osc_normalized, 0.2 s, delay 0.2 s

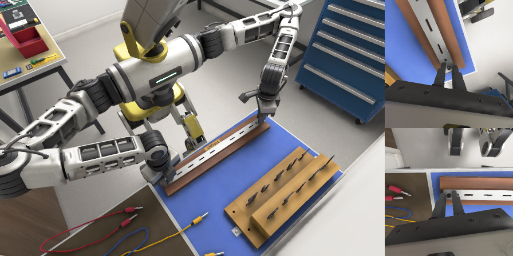R 313 -155 778, 0 0 -100, -25 97 0, 16. L 308 265 778, 0 0 -100, -82 57 0, 16. Base. Camera 631 -213 1439, -53 29 -79, 56 82 -7

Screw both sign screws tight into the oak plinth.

[-0.001, 0.001, -0.003, 0.001, -0.006, 0.027, 1.00, 0.000, -0.001, -0.002, 0.002, -0.003, 0.022, 1.00, 0.000, 0.000, 0.000]
